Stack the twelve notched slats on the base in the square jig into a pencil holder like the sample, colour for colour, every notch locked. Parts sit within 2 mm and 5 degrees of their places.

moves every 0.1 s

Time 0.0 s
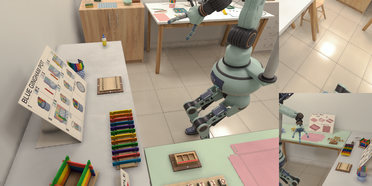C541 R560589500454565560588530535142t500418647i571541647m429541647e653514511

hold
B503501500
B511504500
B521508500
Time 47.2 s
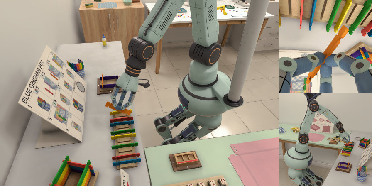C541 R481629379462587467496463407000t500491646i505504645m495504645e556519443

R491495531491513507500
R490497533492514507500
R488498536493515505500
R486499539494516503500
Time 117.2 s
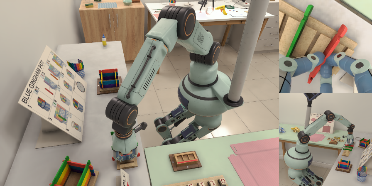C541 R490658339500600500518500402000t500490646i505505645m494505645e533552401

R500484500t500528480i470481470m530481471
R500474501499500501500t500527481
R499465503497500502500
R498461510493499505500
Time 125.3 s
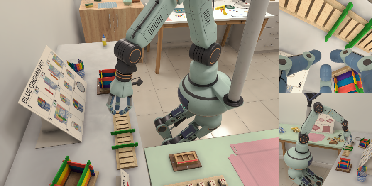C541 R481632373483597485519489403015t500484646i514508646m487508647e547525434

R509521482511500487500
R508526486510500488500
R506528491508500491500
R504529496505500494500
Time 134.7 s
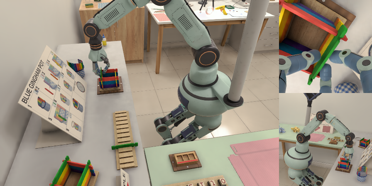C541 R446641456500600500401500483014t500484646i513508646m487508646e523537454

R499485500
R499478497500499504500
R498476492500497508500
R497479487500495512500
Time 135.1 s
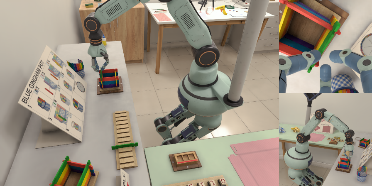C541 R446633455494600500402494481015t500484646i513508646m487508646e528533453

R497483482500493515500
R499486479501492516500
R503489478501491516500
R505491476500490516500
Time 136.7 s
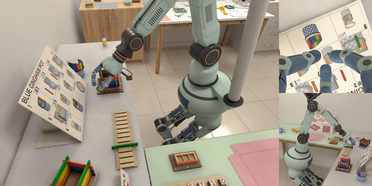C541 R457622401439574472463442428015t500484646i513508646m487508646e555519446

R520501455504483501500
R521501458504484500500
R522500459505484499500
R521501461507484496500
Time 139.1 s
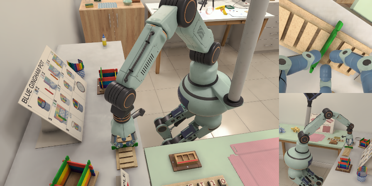C541 R488652350500600500518500402015t500484646i513508646m486508646e534544409

R500505500
R500509501
R500511501
R500510500
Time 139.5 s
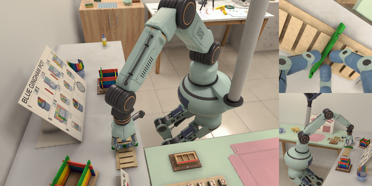C541 R488656350500600500518500402015t500484646i513508646m486508646e533546408

R500508500
R500506500
hold
hold
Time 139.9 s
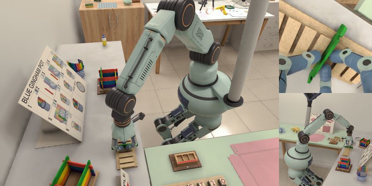C541 R488658350500600500518500402015t500484646i513508646m486508646e532547408

hold
Rt500504500i497498500m504498500
hold
Rt500504500m504498500
Rt500504500i497498500m504497500
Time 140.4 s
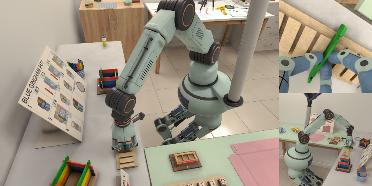C541 R488658350500600500518500402008t500488646i511506646m490506647e532547408

Rt500504500i497498500m504497500
Rt500499500i496498500m504497500
Ri501500500m505497500
Rt500507497i494496497m507495496
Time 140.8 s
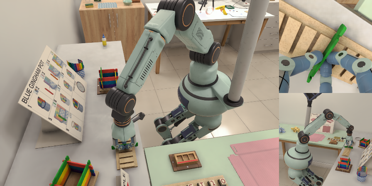C541 R488658350500600500518500402005t500487647i509505647m493505648e532547408

Rt500519490i482489486m519488485
Rt500528483i470483474m529482472
R500495500t500529481i469481471m531480469
R500485500t500528481i470482472m530481470
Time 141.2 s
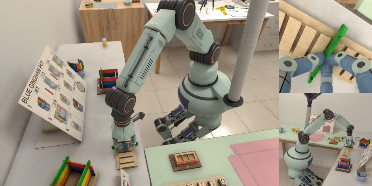C541 R488656350500600500518500402000t500491646i506504645m496504645e533546408

R500474501
R499465502498500502500
R499461507495502504500
R498462515491504507500
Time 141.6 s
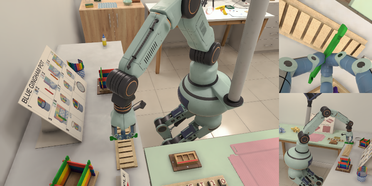C541 R487641352495600494516495401000t500491646i506505645m496505645e537539414

R497466522489506508500
R496473526488507509500
R495479527488508509500
R495483527488509509500
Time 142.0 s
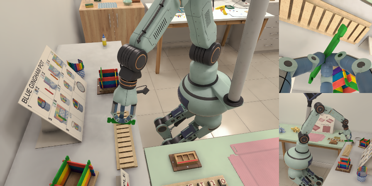C541 R485630363480595478507479403000t500491646i506505645m496505645e547526430

R495486528488510509500
R494488530489510509500
R494490531489511509500
R493492531489512508500
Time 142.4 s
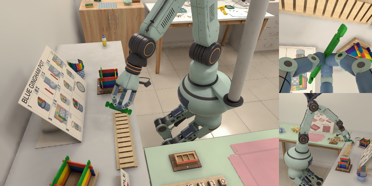C541 R482624376463586466496462408000t500491646i506505645m496505645e557519442

R492494532490513507500
R490496535492514507500
R489497537493514506500
R487499538494515504500
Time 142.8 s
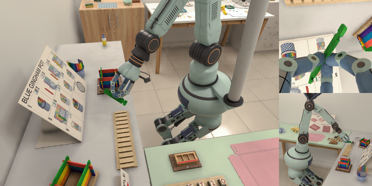C541 R477622391448578465481449416000t500491646i506505645m496505645e564517449

R485500542495517501500
R485500542496517500500
R485499543497517499500
R485499543497517498500
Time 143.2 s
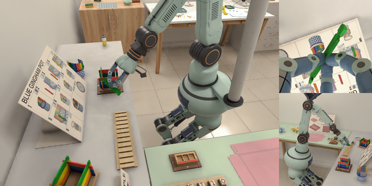C541 R471622409441576474461444427000t500491646i506505645m496505645e567516451

R486500544497517498500
R487500544498517498500
R488500543498517495500
R490500541499516492500
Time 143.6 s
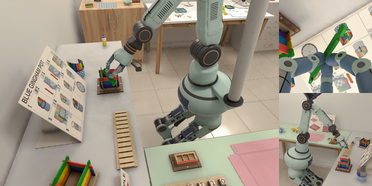C541 R466623426440579485441444442000t500491646i506505645m496505645e567516451

R491500539500515490500
R493501535500514488500
R494502532500513487500
R494503530500512486500
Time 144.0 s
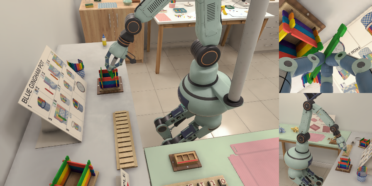C541 R463623441454589495421457456000t500491646i506505645m496505645e564517451

R495504527500511486500
R496504524500511485500
R498505523500511484500
R498506521499509485500
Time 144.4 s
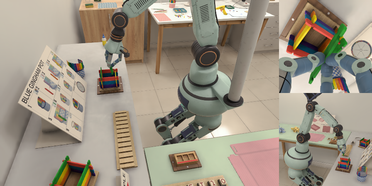C541 R463626452475597500408476470000t500491646i506505645m496505645e554519451

R500507519499508486500
R503508517499508486500
R505510513500506487500
R505512509500505489500
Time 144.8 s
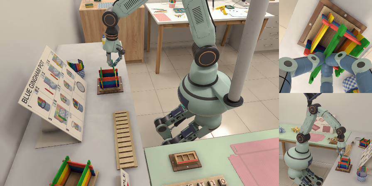C541 R465630459494600501402495480000t500491646i506505645m496505645e544523453

R504514506500503492500
R503516504
R502513501500500499500
R500506500
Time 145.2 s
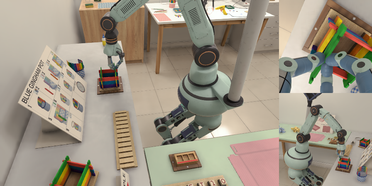C541 R466635460500600500402500482000t500491646i506505645m496505645e539526454

hold
R500500500
hold
R500501500500502500500
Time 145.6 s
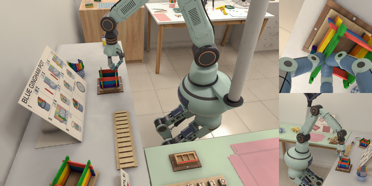C541 R466635460500600500402500482000t500491646i506505645m496505645e539526454

R500503500499504500500
R500505500
R500506500500502500500
R500506499
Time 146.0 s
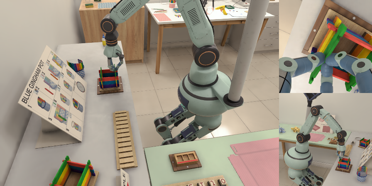C541 R466638460500600500401500486000t500491646i506505645m496505645e538527454

R500506499
R501506500
R501507500
R500506500
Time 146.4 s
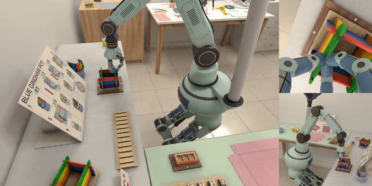C541 R466641460500600500401500486000t500491646i506505645m496505645e537527454

R500503500
hold
hold
hold
Rt500514492i483490488m517489487
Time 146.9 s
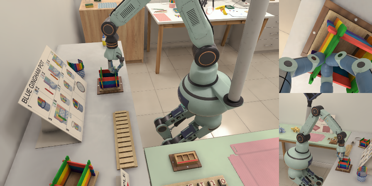C541 R466641460500600500401500486000t500491646i506505645m496505645e537527454

Rt500501500i499500500m501500500
Rt500498500i502501500m498501500
Rt500496500i503502500m497502500
Rt500491500i507503500m490504500
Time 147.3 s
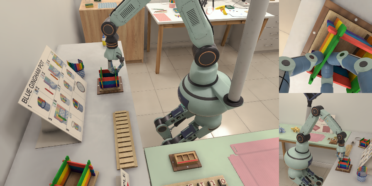C541 R466641460500600500401500486006t500487646i509507645m493507646e537528454

Rt500490500i507503501m490504500
Rt500493500i507503501
Rt500498500m495501500
hold
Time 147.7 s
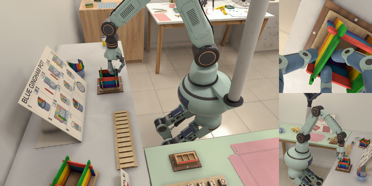C541 R466641460500600500401500486022t500479646i516510646m484510646e536528454

Ri502500500
R500495500
R500487500
R501479500500500502500
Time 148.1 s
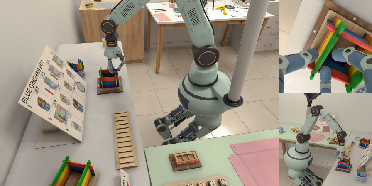C541 R466637460500600500401500486023t500480646i517510646m483510646e538527454

R503472500500500504500
R506471500501500508500
R508472499501500513500
R510476499501500516500
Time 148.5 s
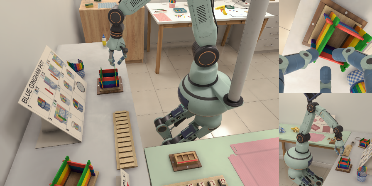C541 R468625460484599501402484486023t500480646i517510646m483510646e551521453

R511478500502500517500
R510479500502499516500
R510480499502499516500
R509481499502500515500
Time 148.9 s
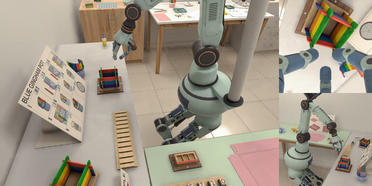C541 R472616460460592504409461485023t500480646i517510646m483510646e570515451

R509482500501500514500
R507482500501500512500
R505482500501500510500
R504482500500500507500
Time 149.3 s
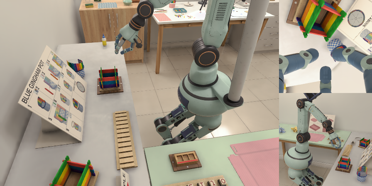C541 R475608460445584505417446484023t500480646i517510646m483510646e584514450

R503484500500500504500
R501489500500500502500
R500495500500500501500
hold
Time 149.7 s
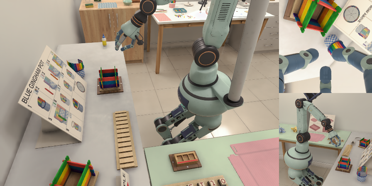C541 R475604460443582505419444484023t500480646i517510646m483510646e589514450

hold
hold
hold
hold
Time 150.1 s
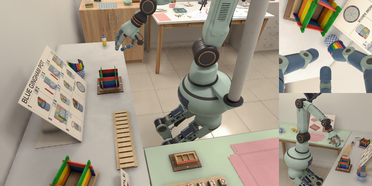C541 R475604460443582505419444484023t500480646i517510646m483510646e589514450

hold
hold
hold
hold
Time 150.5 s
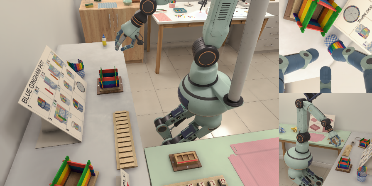C541 R475604460443582505419444484023t500480646i517510646m483510646e589514450

done
